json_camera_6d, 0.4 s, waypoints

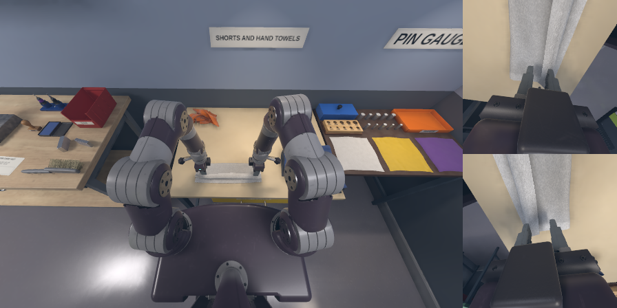R 133 88 848, 0 53 85, 0 -85 53, 40. L -150 88 848, 0 52 85, 0 85 -52, 28. Base. Head 0 58. Camera 1627, 0 -53 -85
{"right": {"position": [0.133, 0.088, 0.848], "rotation": [-1.000, -0.002, -0.002, 0.000, -0.849, 0.528], "gripper": 0.040}, "left": {"position": [-0.150, 0.088, 0.848], "rotation": [1.000, -0.003, -0.003, 0.001, 0.852, -0.523], "gripper": 0.028}, "base": [0.000, 0.000, 0.000], "head": [-0.001, 1.011]}

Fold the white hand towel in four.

{"right": {"position": [0.146, 0.108, 0.861], "rotation": [-1.000, -0.002, -0.002, 0.000, -0.851, 0.526], "gripper": 0.050}, "left": {"position": [-0.168, 0.105, 0.863], "rotation": [1.000, -0.008, 0.001, 0.008, 0.852, -0.524], "gripper": 0.050}, "base": [0.000, 0.000, 0.000], "head": [-0.001, 1.011]}
